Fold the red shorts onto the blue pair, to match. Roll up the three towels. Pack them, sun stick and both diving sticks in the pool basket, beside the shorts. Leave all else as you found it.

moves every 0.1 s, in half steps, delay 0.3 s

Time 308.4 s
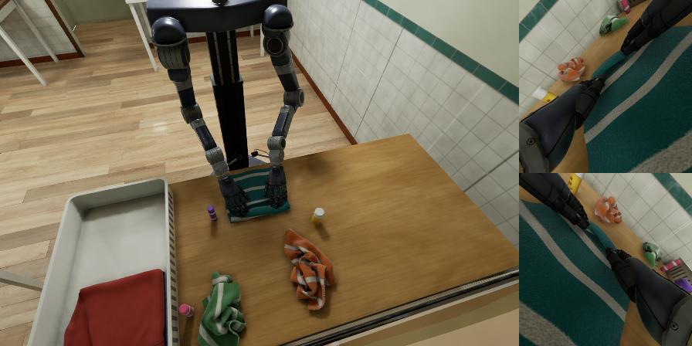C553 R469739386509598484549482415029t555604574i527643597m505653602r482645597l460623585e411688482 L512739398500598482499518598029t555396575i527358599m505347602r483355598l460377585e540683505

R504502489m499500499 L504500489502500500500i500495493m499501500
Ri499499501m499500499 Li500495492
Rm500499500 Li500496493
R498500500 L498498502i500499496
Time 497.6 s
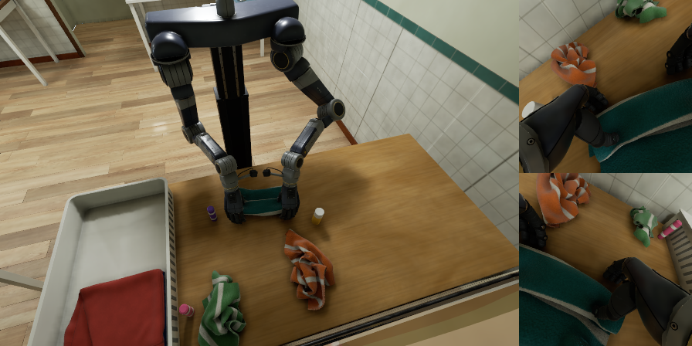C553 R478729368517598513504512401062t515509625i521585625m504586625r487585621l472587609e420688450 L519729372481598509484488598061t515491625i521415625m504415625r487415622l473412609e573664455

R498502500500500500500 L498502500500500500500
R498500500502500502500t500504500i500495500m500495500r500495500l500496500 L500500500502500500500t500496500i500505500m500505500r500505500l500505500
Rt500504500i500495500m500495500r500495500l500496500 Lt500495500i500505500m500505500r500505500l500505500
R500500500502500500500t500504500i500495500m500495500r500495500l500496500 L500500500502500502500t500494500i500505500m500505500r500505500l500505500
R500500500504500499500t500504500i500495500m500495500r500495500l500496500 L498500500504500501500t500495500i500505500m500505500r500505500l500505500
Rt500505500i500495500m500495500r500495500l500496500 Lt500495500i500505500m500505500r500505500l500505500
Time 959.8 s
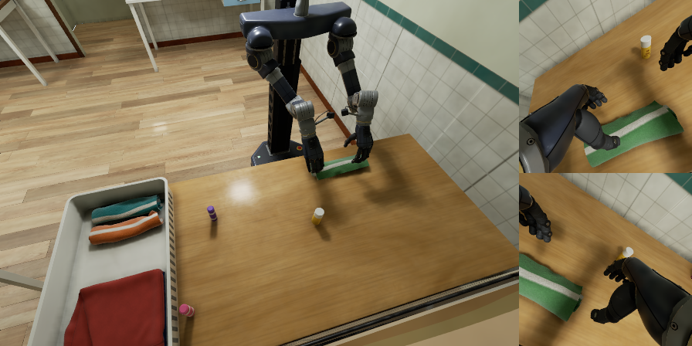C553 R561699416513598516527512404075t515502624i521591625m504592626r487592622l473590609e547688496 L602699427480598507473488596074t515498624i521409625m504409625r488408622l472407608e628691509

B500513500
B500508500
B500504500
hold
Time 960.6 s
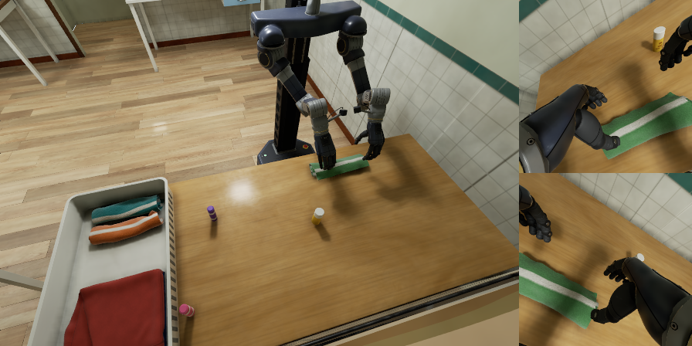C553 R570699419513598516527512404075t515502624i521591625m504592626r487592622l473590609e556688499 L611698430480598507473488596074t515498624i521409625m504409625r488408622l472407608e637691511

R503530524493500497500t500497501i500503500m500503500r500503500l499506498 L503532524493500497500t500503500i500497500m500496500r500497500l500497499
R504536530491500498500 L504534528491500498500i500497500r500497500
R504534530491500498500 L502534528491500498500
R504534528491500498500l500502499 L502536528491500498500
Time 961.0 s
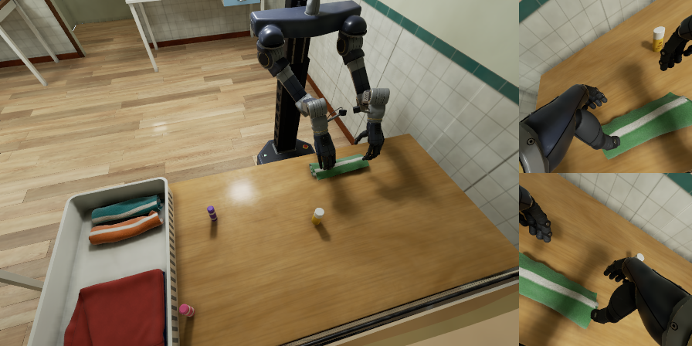C553 R571701420514598514527510404076t515501624i521592625m504592626r487593622l473591609e555692503 L612701432481598505473490596076t515499624i521408625m504408625r487407622l472405607e636695516

R504536526491500498500 L502538528491500498500
R504536528493500497500 L504538528493500497500
R504532526493500497500 L504534526493500497500
R501520516 L499520516
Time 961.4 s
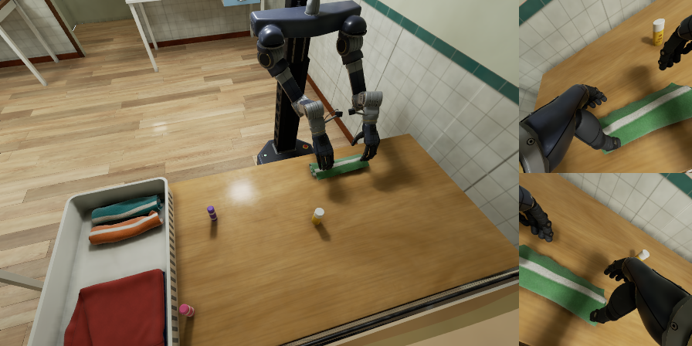C553 R572709426516598508527503404081t515499625i521594625m504594626r487595622l472595607e550701513 L613709437482598498473497596080t515500624i521406625m504405625r487405622l473405607e635703527

R499506506
hold
L500498500
hold
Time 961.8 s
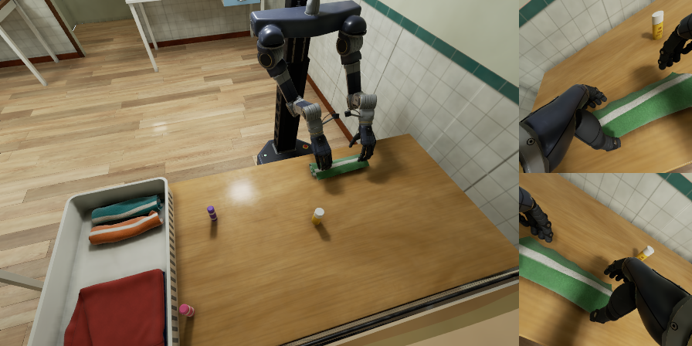C553 R573715430517599504527499404081t515499625i521594625m504594626r487595622l473594607e546705518 L613715441484598494473501596080t515500624i521406625m504405625r487405622l472405607e633707533

hold
R498496502
hold
R498498502
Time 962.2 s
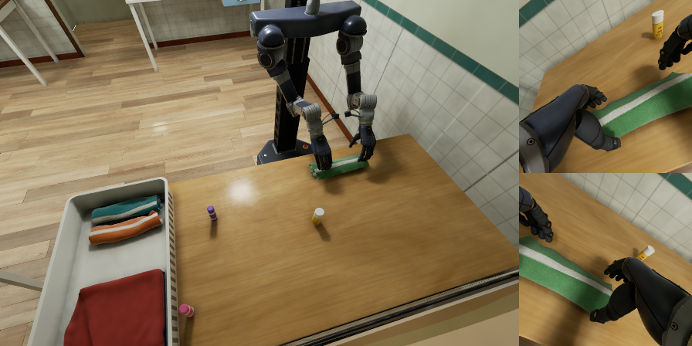C553 R573715430517599504527499404081t515499625i521594625m504594626r487595622l473594607e546705518 L613715441484599495473501596080t515500624i521406625m504405625r487405622l472405607e633707533

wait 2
R500516502498502498500 L500514502498502500500
R500534502 L500532500
R498536502 L500536500500502500500
R500532502500502498500 L500530500
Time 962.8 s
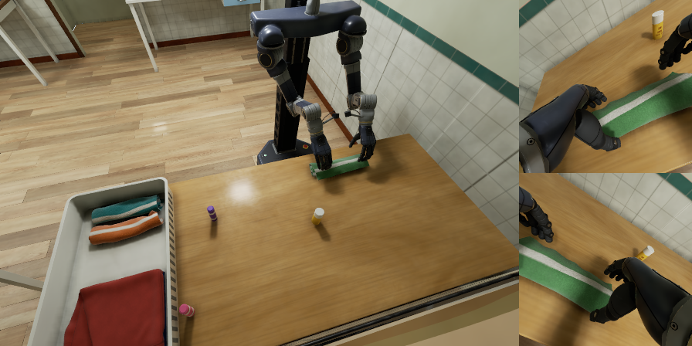C553 R573715430517598504526499404081t515499625i521594625m504594626r487595622l473594607e545706519 L613715441484598494473501596080t515500624i521406625m504405625r487405622l473405607e632708534

R500528502 L500526500498502500500
R498524502 L500524500
R498522502 L500522500
R500520500e498502509 L500520500
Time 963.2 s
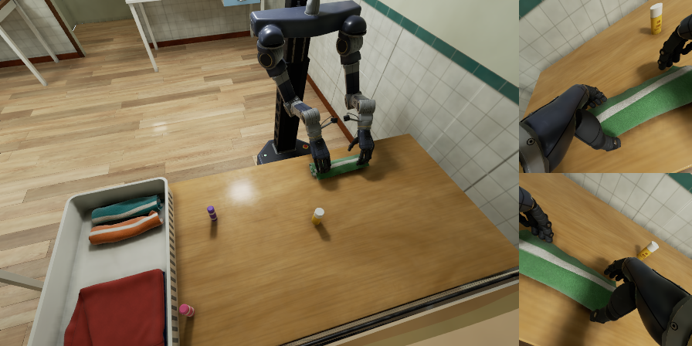C553 R573723430518598503525498403081t515499625i521594625m504594626r487595622l473594607e542708522 L614723441483598494475501597080t515500624i521406625m504405625r487405622l473405607e631710538

R500518500e499500506 L500518500
R500516500e497502505 L500516500
R498512500 L498514502
R498510500 L498510502
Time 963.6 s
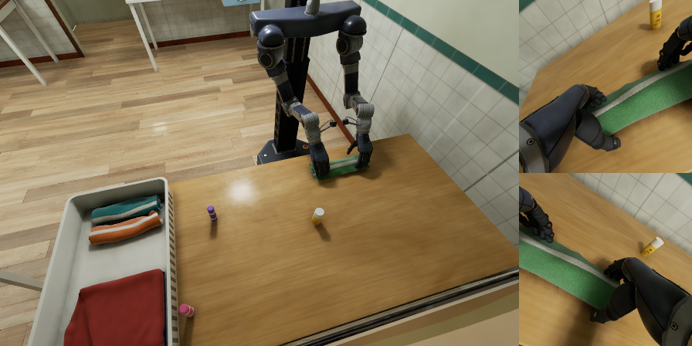C553 R573728430518598503525498403081t515499625i521594625m504594626r487595622l473594607e540709523 L614728440483598494476502597080t515500624i521406625m504405625r488405622l473405607e629711539

L498508502m500501501
L498506502502500500500
hold
R500504500500500502500
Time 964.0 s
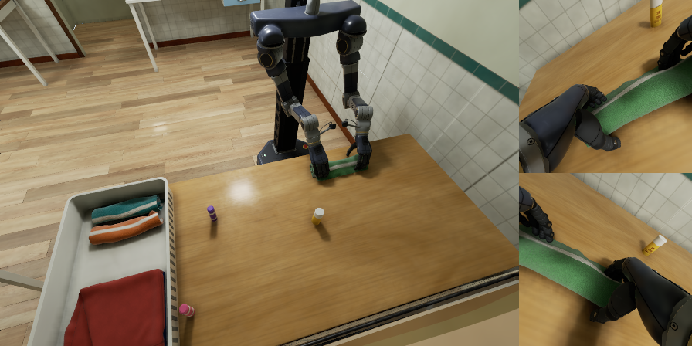C553 R573730430518598502525498403080t515499625i521594625m504594625r487595622l473594607e540709524 L614730440483598493475503597080t515500624i521405625m504405625r488405622l473405607e629711540

Ri500501500m500501500r501501500
hold
Rt500502500i500496500m500496500r500496500l500495502 Lt500495500i500505500m500505500r500505500l500504502
R498504502t500503500m500495500l500494502 L498508500504500501500t500494500i500506500
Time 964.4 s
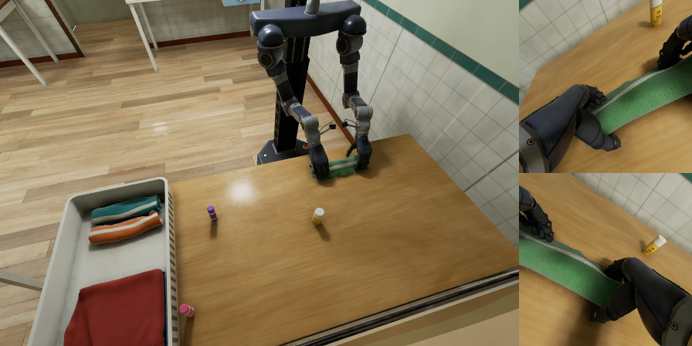C553 R573731430517598502525497403081t515499625i521595625m504594625r488595622l473594607e540709524 L614730440484598493476503597080t515501624i521405625m504405625r488405622l473405607e629711540

R497504503504502501500i500495500m500495500r500495500l500495501 L498510500t500494500i500506500m500505500r500505500l500504502
R497504503t500503499i500495500m500495500r500495500l500496500 L497510505504498501500t500494500i500507500m500505500r500505500l500506501
Ri500495500m500495501r500495500l500496500 Lt500495500i499507500m500505500r500506500l500506501
Rt500503500i500495500m500495501r500495500l500496500 Lt500495500i499507500m500505501l500502500
R498502502t500506500i500495500m500495500r500495500l500495500 L497508505t500495500i499507500m500505501r500505500
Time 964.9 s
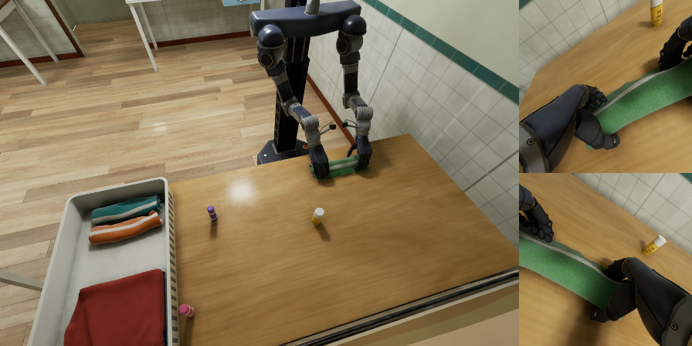C553 R573731430517598502524498403074t515502625i521590625m504591625r488591621l473587609e540709524 L614730439484598493475503597070t515495624i522410625m504409625r488409621l472410609e629711540

Rt500506500i500495500m500495500r500495500l500496500 L497506505t500495500m500505501r500506500l499497498
Rt500505500i500495500m500495500r500495500l500496500 Lt500496500i500506500m499505500l499497498
Rt500505500i500495500m500495500r500495500l500496500 Lt500496500i500506500m499505500r500505500l499497498
Rt500505500i500495500m500495500r500495500l500496500 Lt500496500i500506500r500505500l499494498
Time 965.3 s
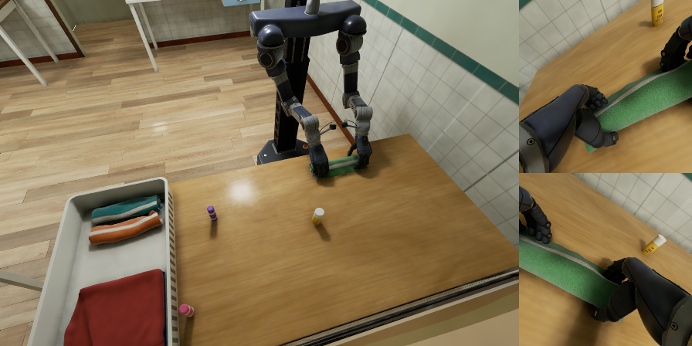C553 R573730430517598502524498403064t515507624i521585625m504586625r488585621l473581609e540709524 L614730440484598493475503597058t515488624i521416625m505414625r488414621l473417611e629711540

R497500503t500505500i500495500m500496501r500495500l500496500 L499506504504500501500t500496500m500504501r500505500l499492498
Rt500505500i500495500m500496501r500495500l500496500 Lt500496500i500505500m500504501r500505500
Rt500505500i500495500m499496500r499495500l500496500 Lt500496500m500504501r499505500
Ri500495500m499495500r499495500l500495500 L497506505i500505500m500504500r499505500
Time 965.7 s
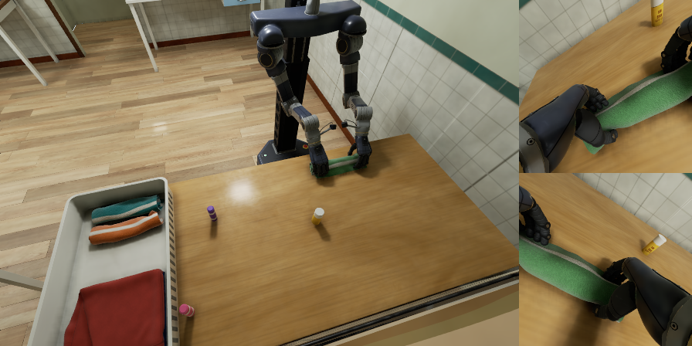C553 R573731430517598503524498403053t515512624i521580625m504581625r488580622l473576609e540709523 L614730440484598493475502597050t515485624i521420625m504419624r488419621l473416611e629711540

Rt500505500i500495500m500495500r500495500l500495500 Lt500496500i500505500m500504500r500505500
Ri500495500m500495500r500495500l500495500 Lm500504500r500505500
R498502502t499505500i500495500m500495500r500495500l500495500 Lt499497500i500505500m500504501r500505500
Rt499505500i500494500m500495500r500495500l500495500 Lt499497500i500505500m500504501r500505500
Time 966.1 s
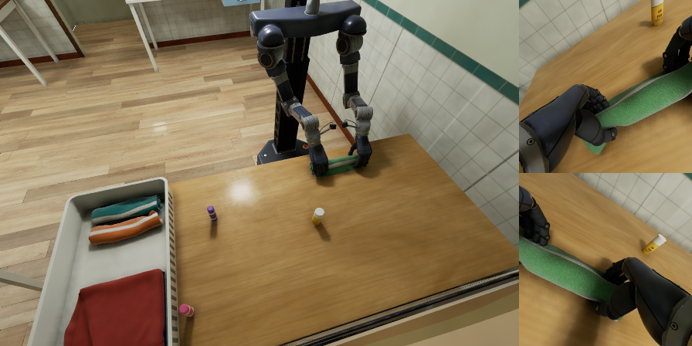C553 R573730430517598503524499403045t516516624i521574626m504577625r487574622l473570609e540709523 L614730440484598494475502597043t516482624i521423625m504423625r487423621l472410609e629711540

Rt500506500i500494500m500495500r500494500l500495500 Lt499497500i500505500m500504501r500505500
Rt500506500i500494500m500495500r500494500l500494500 L499506504t500496500i500505500m500504500r500505500
Rt500506499i500493499m500495500r500494500l500494500 Lt500496500i500506500m500505500r500505500
Rt500507499i500493499m500495500r500494499l500494500 Lt500495500i499506500r500505500
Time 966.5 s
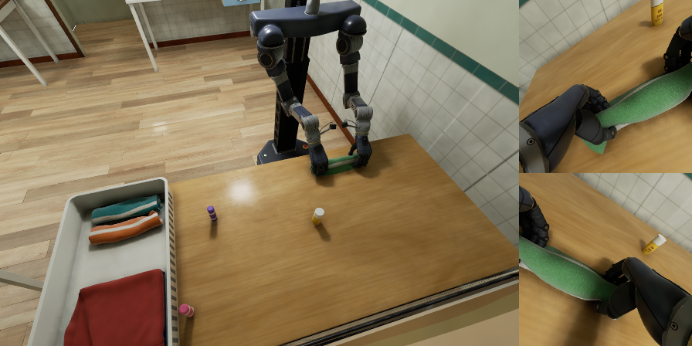C553 R573730430517598503524499403036t515519625i521569626m504571625r487569622l472564609e540709523 L614730440484598494475502597037t515479624i521427625m504427625r488428622l472410609e629711539

Rt500504499i500493499m500495500r500493499l500494500 Lt500495500i499507500m500504501r500505500
Rt500501500m500495500r500494499l500494500 Lt500494499i500508499m500504500r500505500
Ri499494500m500495500r500494500l501494500 Lt500493499i500509499m500505500r500506500
Ri499494500m500495500r500495500l501495500 Lt500498499i500509499m500505500r500506500
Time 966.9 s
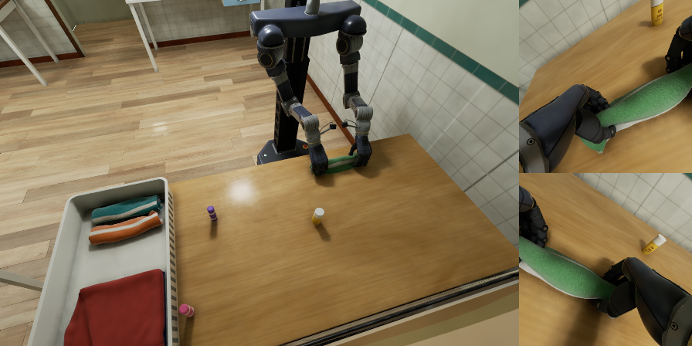C553 R573730430517598503524499403028t516522625i522563626m504566625r487563622l472557610e540709523 L614730440484598494475502597031t515477625i521431626m504431625r488433622l472410609e629711539

R498502502i500493500m500495500r500494500 Li500503499m500505500r500506499
Ri500491499m500494500r500493499 Lm500505500r500507499
Ri500491499m500494500r501493499 Lt500498500m500505500r500507499
Ri500492498m500494499r501493499 Lm500502500
